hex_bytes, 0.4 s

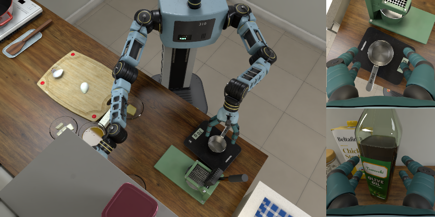R -273 1096 303, -60 17 -78, -79 0 61, 86, tips 19 -51 131, 19 51 131, -19 51 131, -19 -51 131. L 286 1098 493, -14 87 -48, -96 0 29, 92, tips 19 55 131, 19 -54 131, -19 -54 131, -19 54 131. Camera 2084, 4 87 49, 100 -4 0

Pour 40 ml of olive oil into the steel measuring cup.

7FB7FE8168008008003958008008008008008008008008008008008008008008008008008002C2800800800800800800800800800800800800
